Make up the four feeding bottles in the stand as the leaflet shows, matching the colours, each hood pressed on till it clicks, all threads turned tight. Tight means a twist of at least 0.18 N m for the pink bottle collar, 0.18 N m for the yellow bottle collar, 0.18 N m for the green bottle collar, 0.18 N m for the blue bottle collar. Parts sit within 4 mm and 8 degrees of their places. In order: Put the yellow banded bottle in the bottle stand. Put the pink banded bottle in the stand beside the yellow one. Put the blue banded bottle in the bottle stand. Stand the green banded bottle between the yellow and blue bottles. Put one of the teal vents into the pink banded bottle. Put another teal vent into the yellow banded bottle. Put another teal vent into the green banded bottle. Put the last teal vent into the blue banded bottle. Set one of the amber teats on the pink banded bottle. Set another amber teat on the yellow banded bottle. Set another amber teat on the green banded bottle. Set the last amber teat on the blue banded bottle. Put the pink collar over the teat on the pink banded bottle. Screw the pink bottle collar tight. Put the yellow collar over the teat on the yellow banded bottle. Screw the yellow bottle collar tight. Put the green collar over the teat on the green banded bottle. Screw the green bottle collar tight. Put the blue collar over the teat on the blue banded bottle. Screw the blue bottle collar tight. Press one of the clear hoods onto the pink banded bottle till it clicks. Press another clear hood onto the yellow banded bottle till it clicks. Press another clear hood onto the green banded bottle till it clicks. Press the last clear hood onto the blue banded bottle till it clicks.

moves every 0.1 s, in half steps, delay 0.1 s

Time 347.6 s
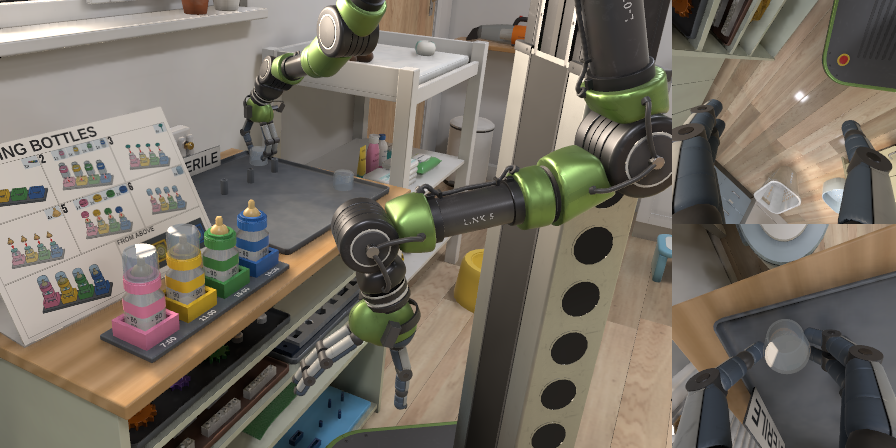C525 R454641669500600500576500435040t500473644i512529646m488530646e509551589 L511645427470595495594530516126t500575645i512426647m488426647e592560440

R501428419500476500500i500479494
R505438388500470500500
R505452372498466500500
R504464366498466500500
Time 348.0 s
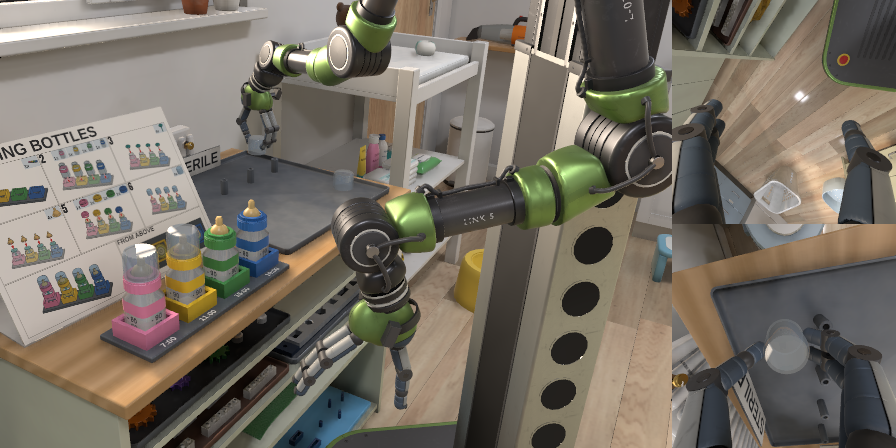C525 R454630655500600501584500446039t500473644i512528646m488529646e517561572 L511646427470595495594530516126t500575645i512426647m488426647e592560440

R502470365498466500500
R502472365498468500500
R501474363498468498500
R503474362498468498500
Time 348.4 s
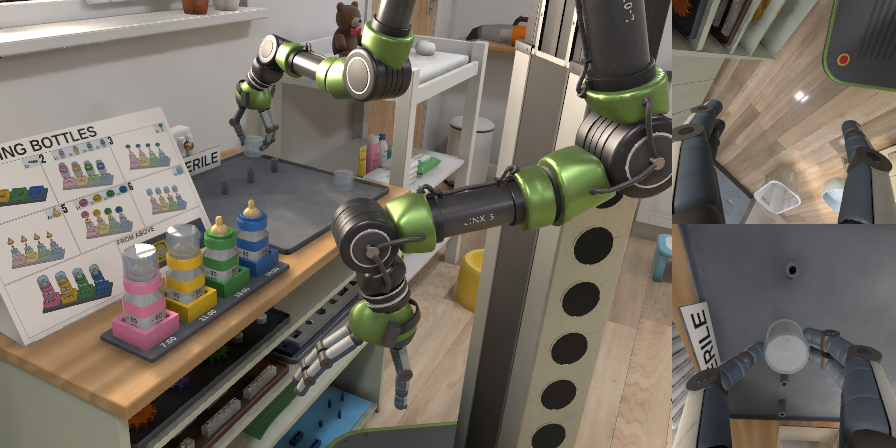C525 R454624632500600501593500464039t500473644i512528646m488529646e525566557 L511646427470595495594530516126t500575645i512426647m488426647e592560440

R503474362498466500500
R503474362498466500500
R502474365498466500500
R502472365498468500500
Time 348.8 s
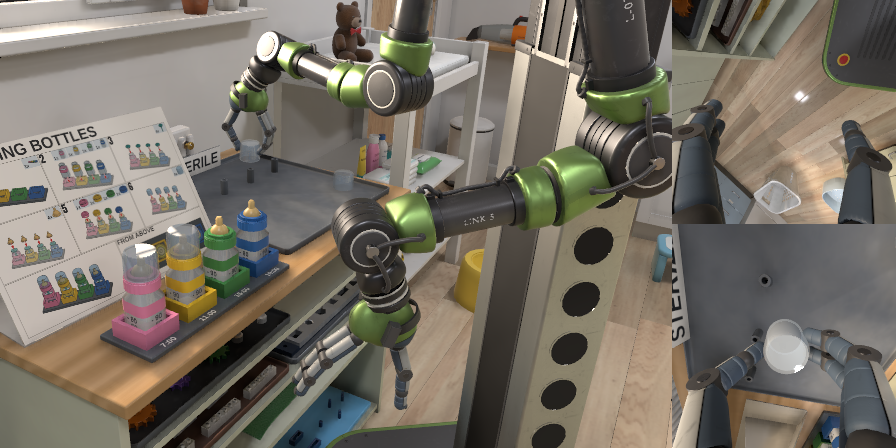C525 R454620609500600501599500483039t500473644i512528646m488529646e535568545 L511646427470595495594530516126t500575645i512426647m488426647e592560440

R502472365498468500500
R502474365498468500500
R502474365498468500500
R502474365498468500500
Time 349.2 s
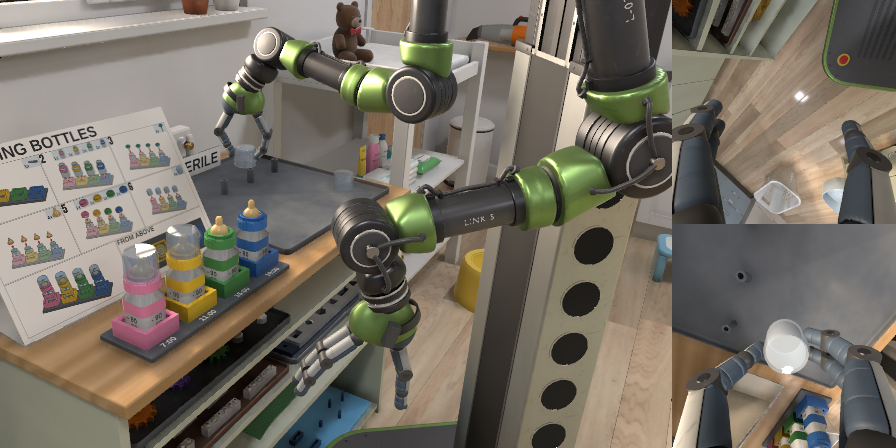C525 R454615585500600501600500502039t500473644i512528646m488529646e545567538 L511646427470595495594530516126t500575645i512426647m488426647e592560440

R502474365498468500500
R502474365498466500500
R502474365498466500500
R502474365498466500500
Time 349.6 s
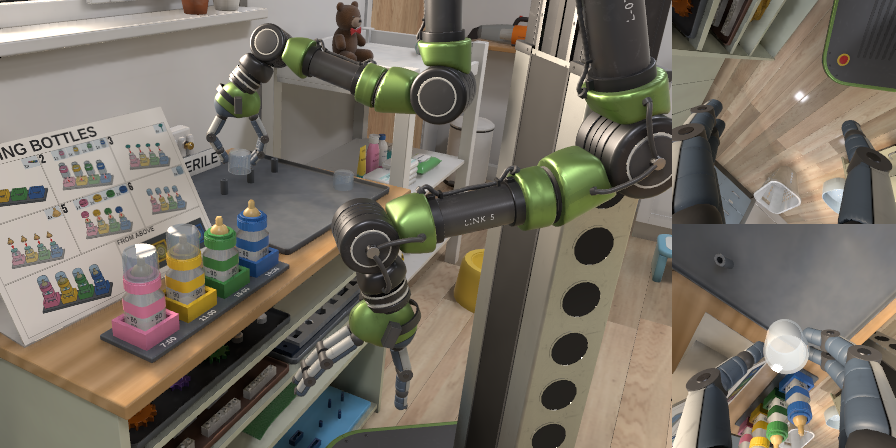C525 R454610562500600501598499522039t500473644i512528646m488529646e553566538 L511646427470595495594530516126t500575645i512426647m488426647e592560440

R502474365498468500500
R502474365498468500500
R502474365498468500500t500522493
R502474365496468501500
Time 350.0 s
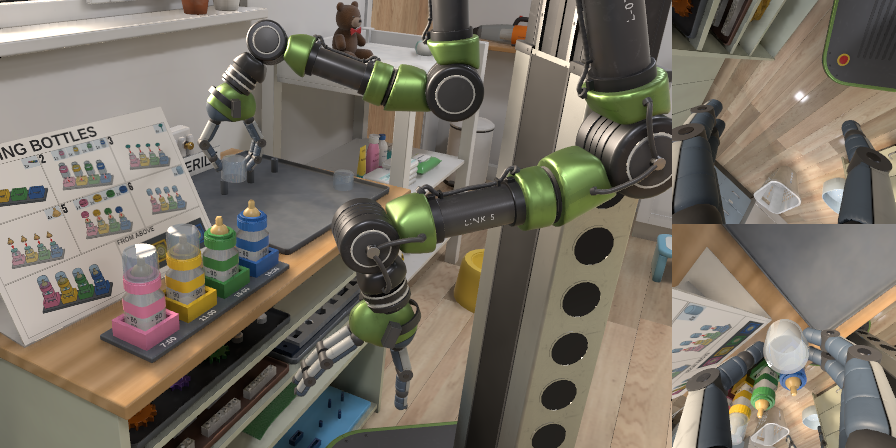C525 R455606539500600501591499541039t500473644i512528646m488529646e555566543 L511646427470595495594530516126t500575645i512426647m488426647e592560440

R500474365496468501500
R500476365498468498500
R500478367498468498500
R500488381498472498500
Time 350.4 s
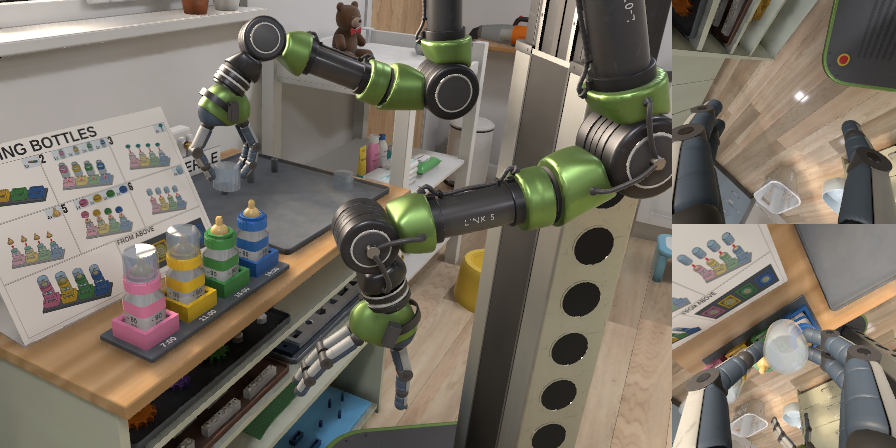C525 R455602515500600501582499557039t500473644i512528646m488529646e549567547 L511646427470595495594530516126t500575645i512426647m488426647e592560440

R501500403498476500500
R500516441
R500526472498492500500
R501524494
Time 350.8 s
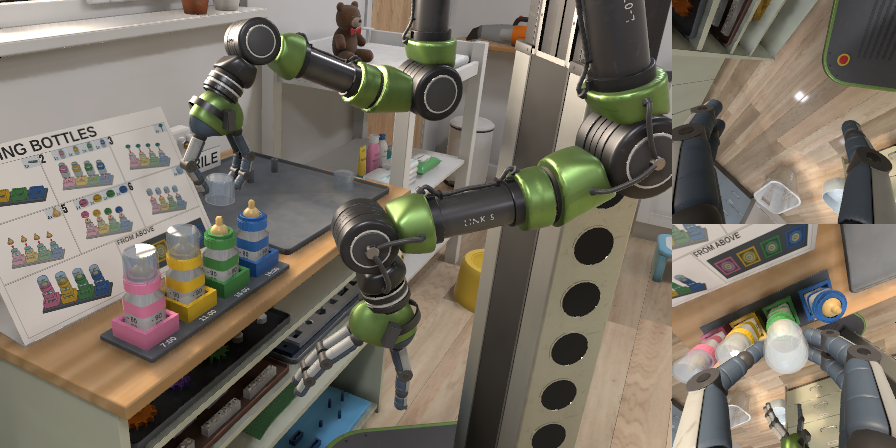C525 R455602500500600501574499567039t500473644i512528646m488529646e544567546 L511646427470595495594530516126t500575645i512426647m488426647e592560440

R502516500
R500508500498500500500
hold
R500500500
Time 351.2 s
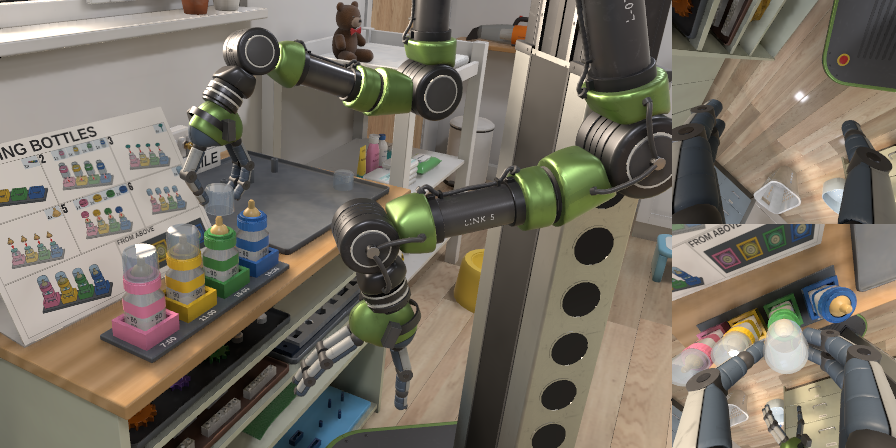C525 R455605500500600500573499568039t500473644i512528646m488529646e544567546 L511646427470595495594530516126t500575645i512426647m488426647e592560440

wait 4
R502500502
hold
hold
hold
R502514500
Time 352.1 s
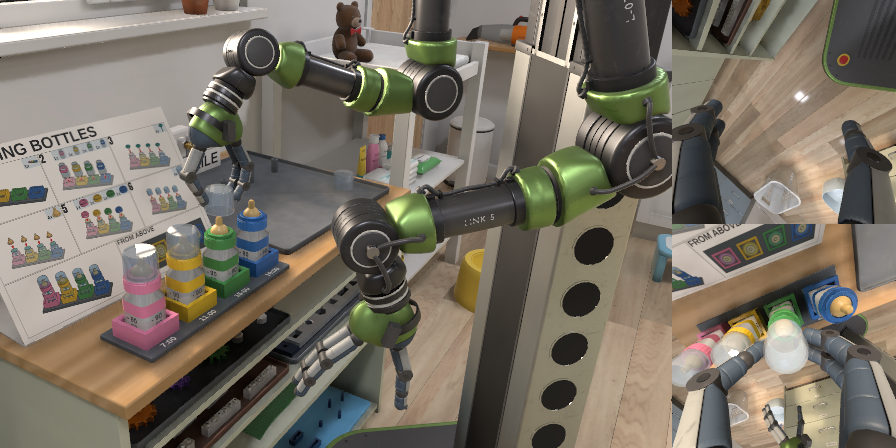C525 R455605500500600500573500568039t500473644i512528646m488529646e544567546 L511646427470595495594530516126t500575645i512426647m488426647e592560440

R502530498
R502540498
R502540500500500502500
R502530500
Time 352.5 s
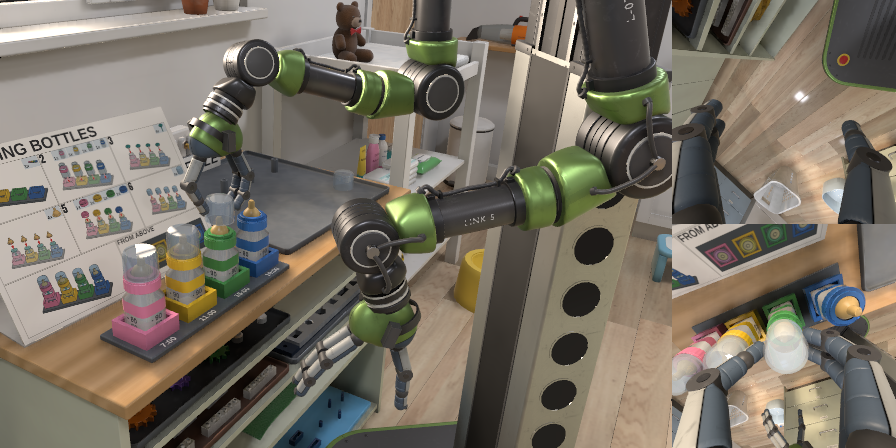C525 R455611500500600500573500568039t500473644i512528646m488529646e545567547 L511646427470595495594530516126t500575645i512426647m488426647e592560440

R502522500
R500514500
R500512500
R502514502
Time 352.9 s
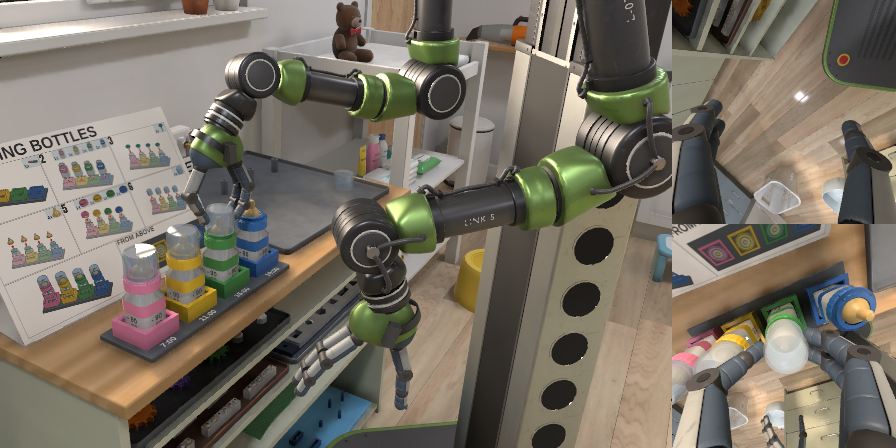C525 R455614499500600500573500568039t500472644i512528646m488529646e546567547 L511646427470595495594530516126t500575645i512426647m488426647e592560440

R502516502
R502522502
R502526502
hold
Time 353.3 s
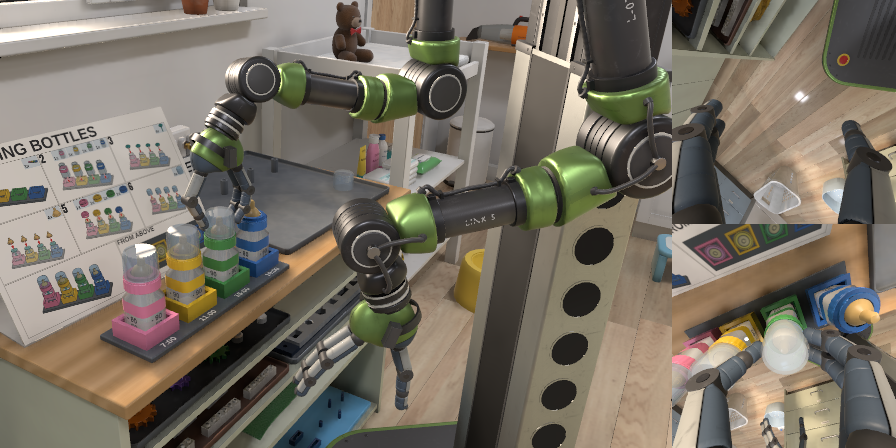C525 R455616499499600500573500568041t500471644i512528646m488529646e546567547 L511646427470595495594530516126t500575645i512426647m488426647e592560440

Rt500526491i500480495m500480495
hold
hold
R502498502
R502480502
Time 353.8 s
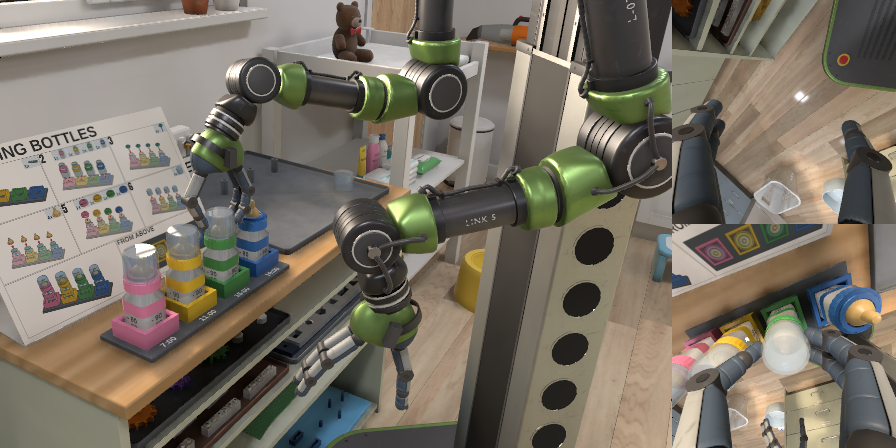C525 R455616499499600500573501568042t500471644i512529646m488530646e546567547 L512646427470595495594530516126t500575645i512426647m488426647e592560440

R500476500
R500478500
hold
R502494500
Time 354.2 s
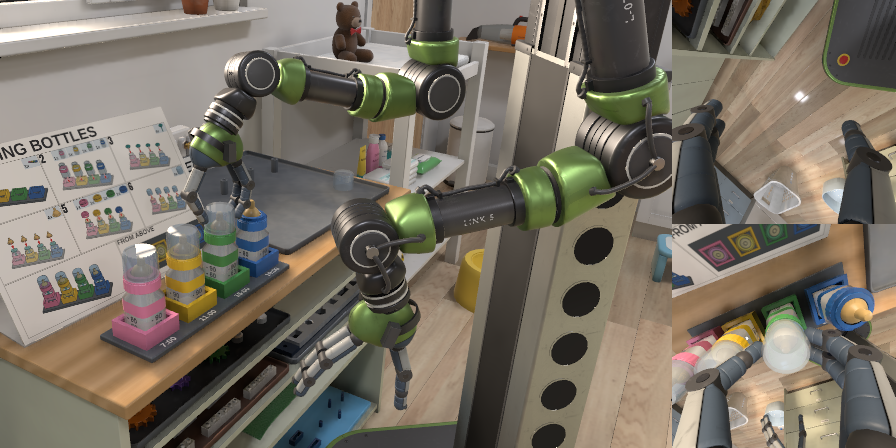C525 R455613500500600500573500568043t500471644i512530647m488531646e546567547 L511646427470595495594530516126t500575645i512426647m488426647e592560440

hold
hold
R500506500
R500516500
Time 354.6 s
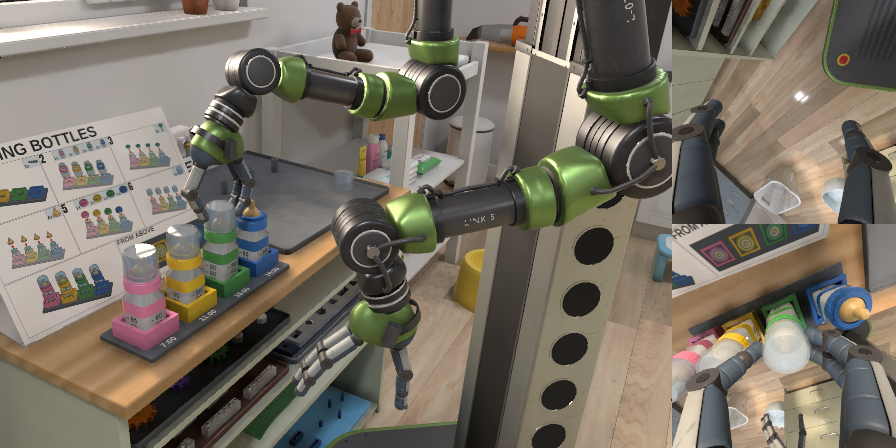C525 R455613500500600500573500568043t500471644i512530647m488531646e546567547 L511646427470595495594530516126t500575645i512426647m488426647e592560440

R500518500
R502516500t500520494i500483496m500483496
Rt500507499i500494499m500494499
Rt500499500i500501500m500501500
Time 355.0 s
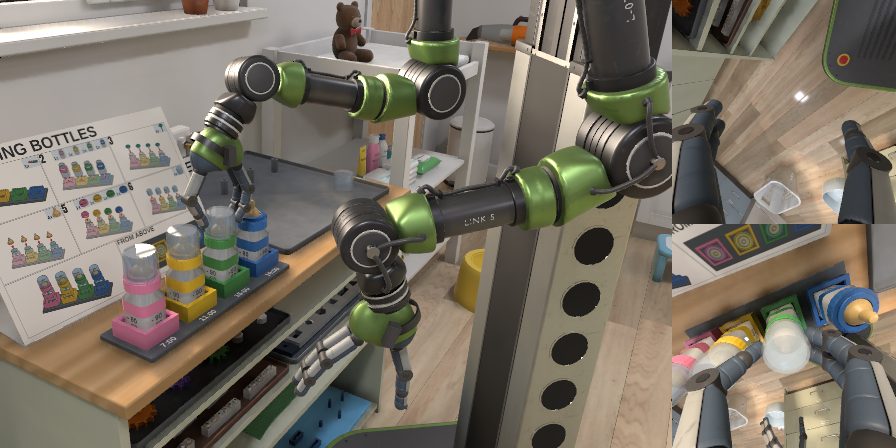C525 R455615499500600500573500568044t500470645i512530647m488531646e546567547 L511646427470595495594530516126t500575645i512426647m488426647e592560440

Rt500498500i500502500m500502500
Rt500498500i500503500m500503500
hold
R500496502t500498500i500503500m500503500
R500470502i500502500m500501500
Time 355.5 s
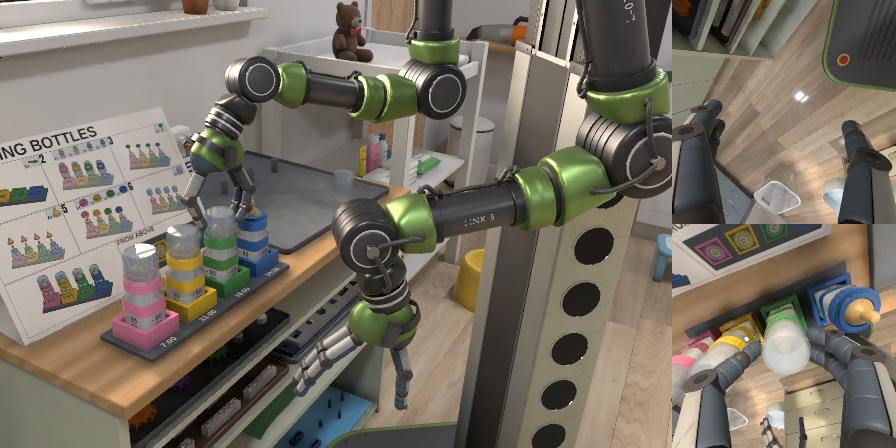C525 R455616499500600500573500568049t500467645i512533647m488534646e546567547 L511646427470595495594530516126t500575645i512426647m488426647e592560440

R501446506t500496500i500504500m500503500
R505442536500496500500t500495500i500505500m500504500
R508456572500492500500i500504500
R511480608500488500500t500496500
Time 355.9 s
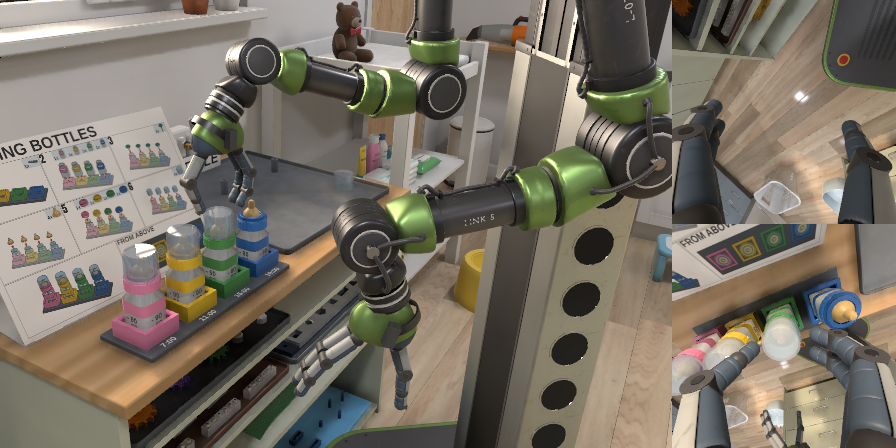C525 R455607505499600500572500569058t500463645i512537647m488537646e547567547 L511646427470595495594530516126t500575645i512426647m488426647e592560440

R513498625500488500500t500498501
R518508633500486500500
R526514632502488500500
R536514630502492500500
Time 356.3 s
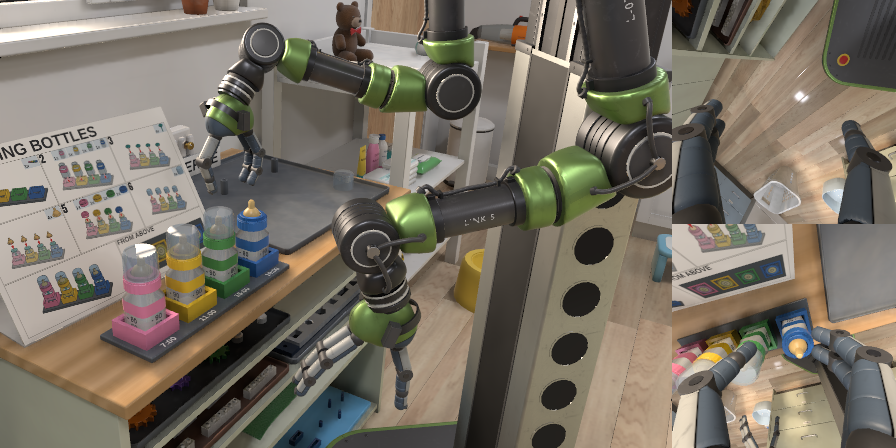C525 R458607527499600499566501575061t500461646i512538647m488538646e555566544 L511646427470595495594530516126t500575645i512426647m488426647e592560440

R546514629
R554514626502502500500
R558516625502506500500
R559516623502508498500
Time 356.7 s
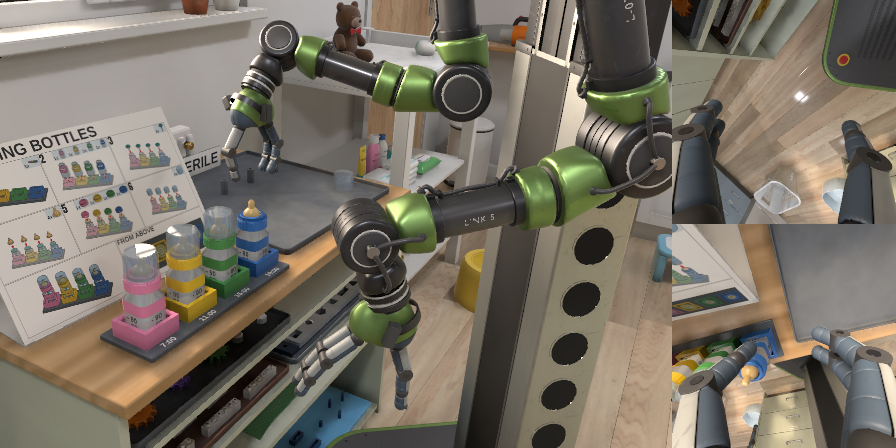C525 R466610549499600499566501575061t500461646i512538647m488538646e560565535 L511646427470595495594530516126t500575645i512426647m488426647e592560440

R561516623502508498500
R563516623502508498500
R563516623502508498500
R565516622504510497500
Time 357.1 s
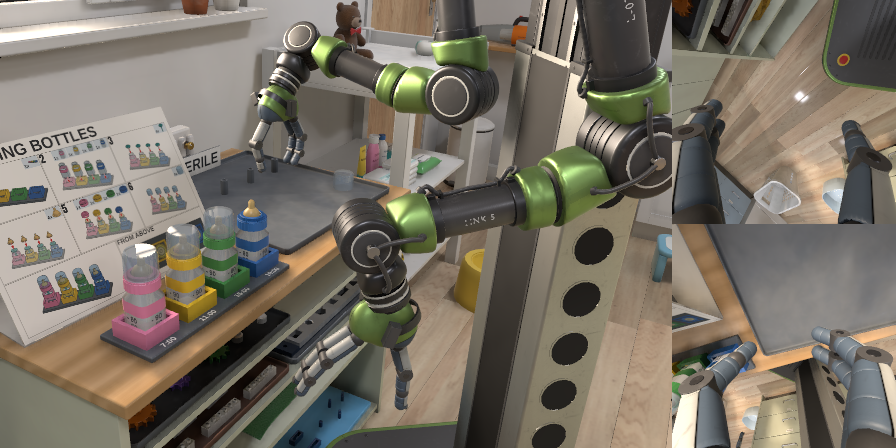C525 R477613570499600499570502572061t500461646i512538647m488538646e555565527 L511646427470595495594530516126t500575645i512426647m488426647e592560440

R565516620504510497500
R567516620502508498500
R567514620502508498500
R569514622502512498500
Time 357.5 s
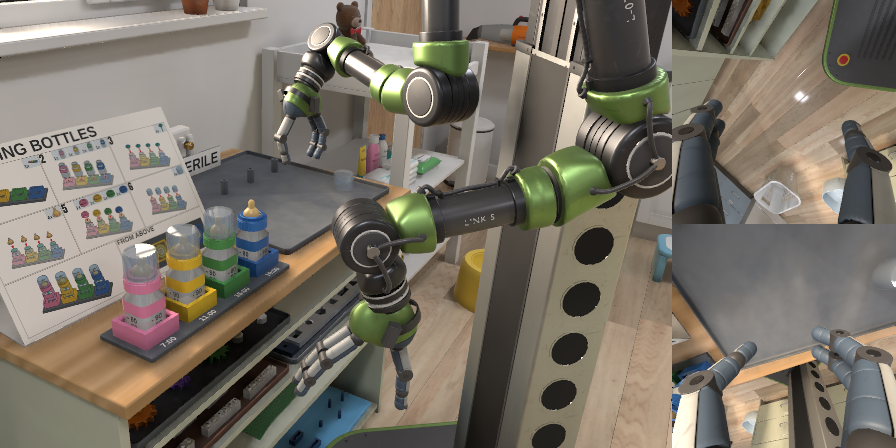C525 R488615591498600499573502568061t500461646i512538647m488538646e545566529 L511646427470595495594530516126t500575645i512426647m488426647e592560440

R569514620502518498500
R569516620502524498500
R569516620501526496500
R569522620501530496500
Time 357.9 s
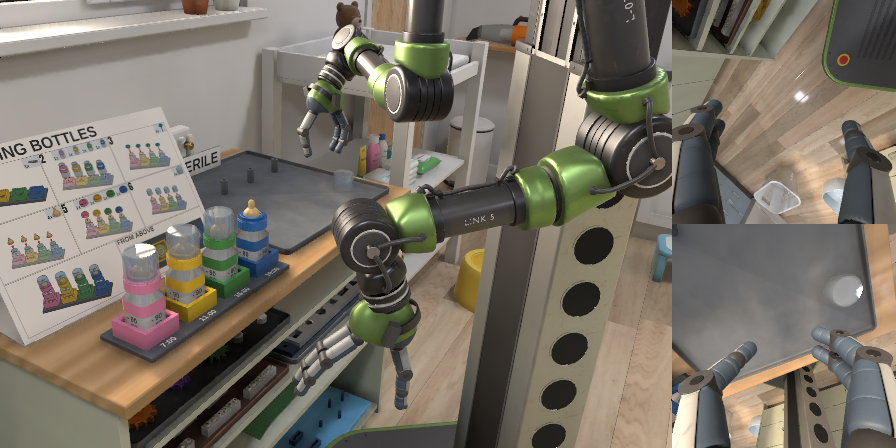C525 R498618609498600499580502560061t500461646i512538647m488538646e539567536 L511646427470595495594530516126t500575645i512426647m488426647e592560440

R566530614501530496500
R553542590502528498500
R537552564502522498500
R521552533
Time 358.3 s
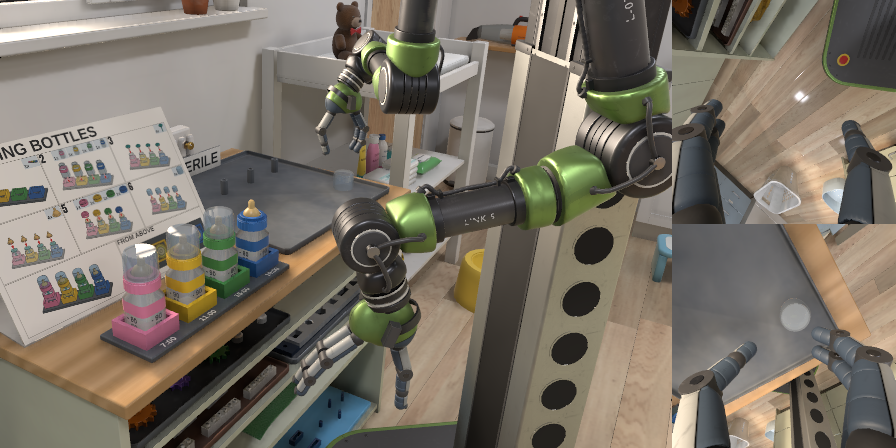C525 R509625628499600500590501544061t500461646i512538647m488538646e536567551 L511645427470595495594530516126t500575645i512426647m488426647e592560440

R510542513
R502528502502502500500
R500516498
hold
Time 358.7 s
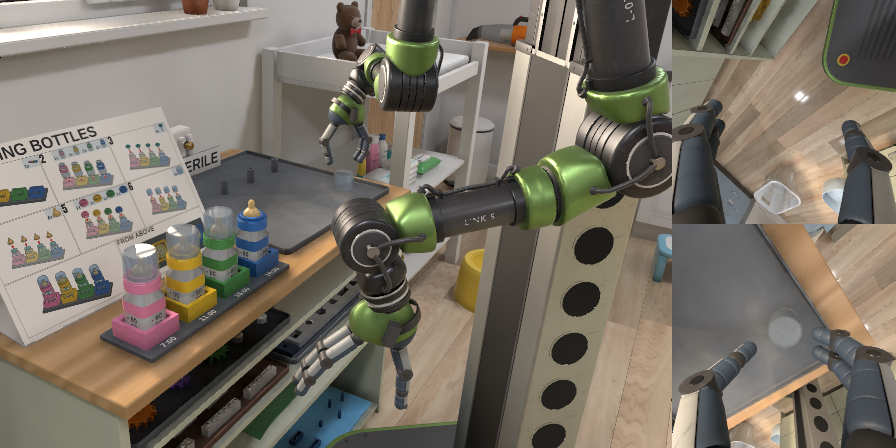C525 R511631630500600500591500542061t500461646i512538647m488538646e536567552 L511645427470595495594530516126t500575645i512426647m488426647e592560440

hold
R502500500
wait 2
R500518502
R501538504
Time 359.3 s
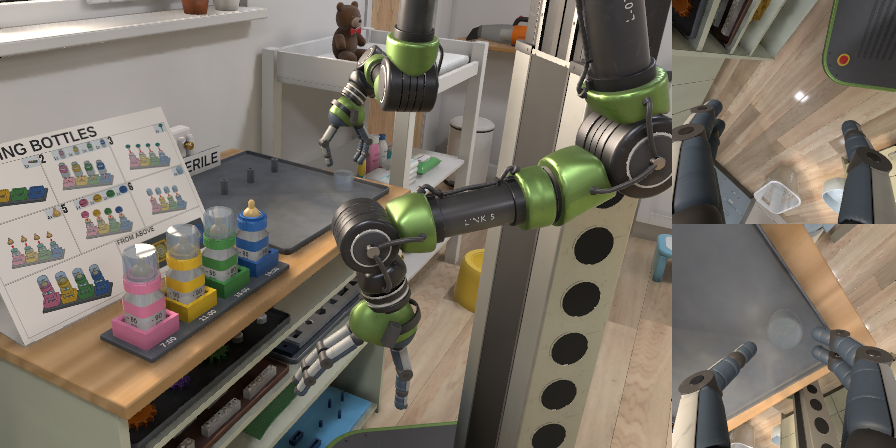C525 R511631630500600500591500542061t500461646i512538647m488538646e536567552 L511645427470595495594530516126t500575645i512426647m488426647e592560440

R500552502
R500552500t500504500i500496500m500496500
R500540500500500500500t500505500i500495500m500495500
R500528500t500505500i500495500
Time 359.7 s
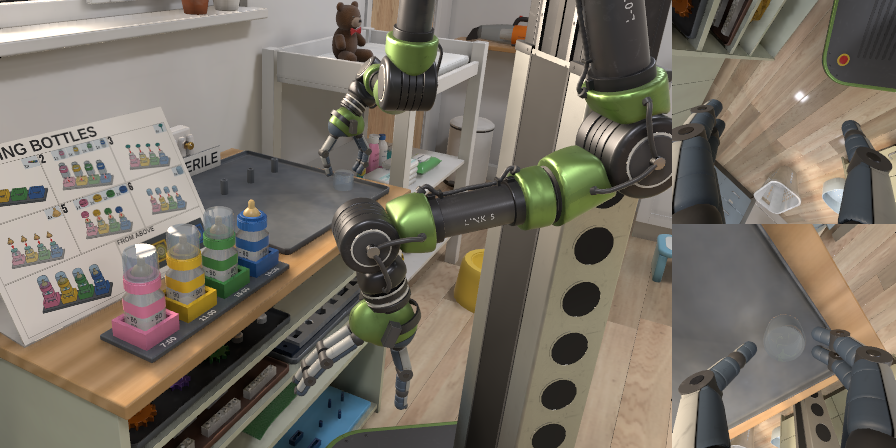C525 R511640631500600500591500542058t500462646i512537647m488537646e535567554 L511645427470595495594530516126t500575645i512426647m488426647e592560440

Rt500505500i500495500m500495500
Rt500505500i500495500m500495500
Rt500506500i500495500m500495500
Rt500502500i500495500m500499500
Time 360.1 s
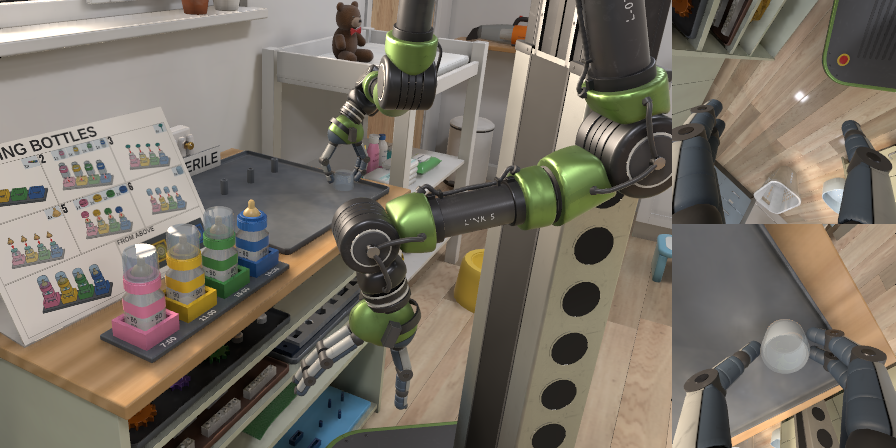C525 R511643631500600500591500542047t500468646i512531647m488532646e535567555 L511645427470595495594530516126t500575645i512426647m488426647e592560440

Rt500505499m500497500
Rt500515496i500489498m500489498
Rt500525491i500482495m500481495
Rt500527489i500479493m500478494
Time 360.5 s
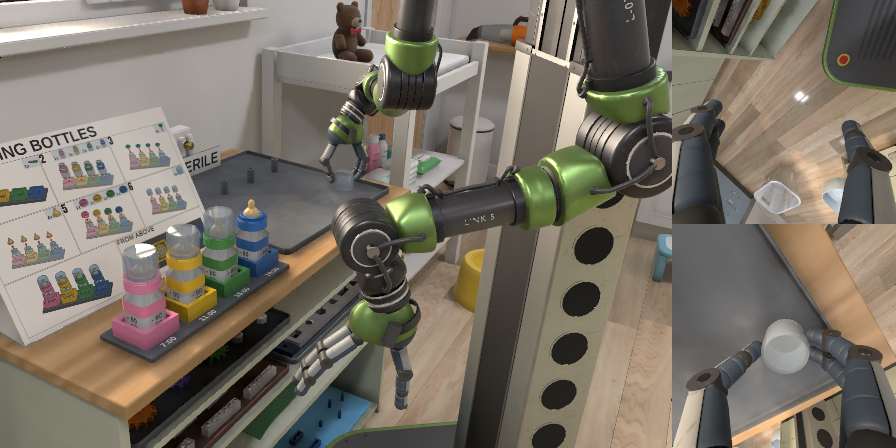C525 R511643631500600500591500542043t500471645i512530647m488531647e535567555 L511645427470595495594530516126t500575645i512426647m488426647e592560440

Rt500527490i500477493m500477493
Rt500524491
R500500498t500523492
hold
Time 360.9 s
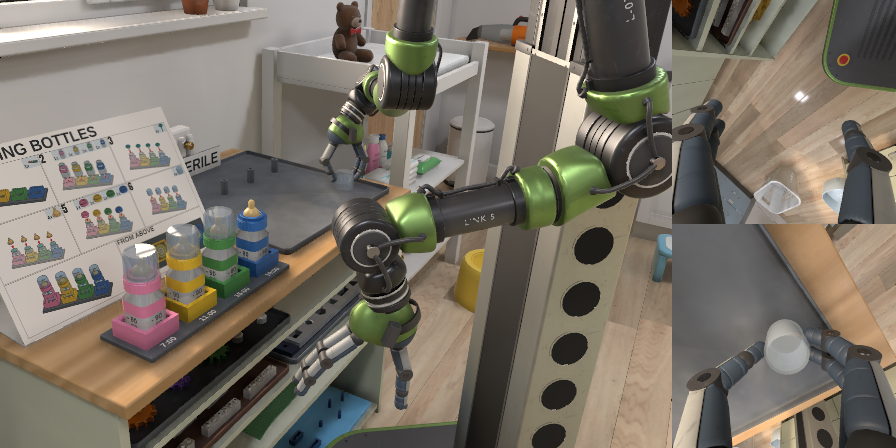C525 R511643631500600500591500542039t500473644i512528646m488530646e535567555 L511645427470595495594530516126t500575645i512426647m488426647e592560440

hold
R497480492500496500500
R491464481500488500500
R478452457500476500500
R464452432500464500500
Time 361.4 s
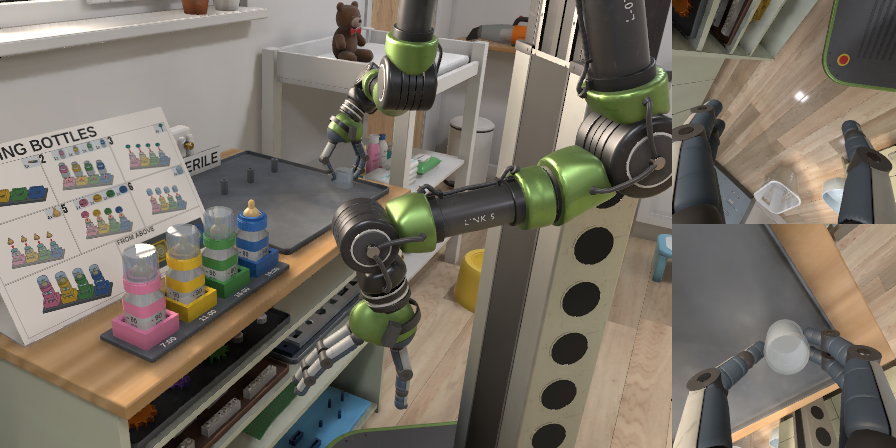C525 R509639629500600500589500545039t500473644i512528646m488530646e535567552 L511645427470595495594530516126t500575645i512426647m488426647e592560440

R454456415500456500500
R449460408500454500500
R447464406498454500500
R446466404498456500500
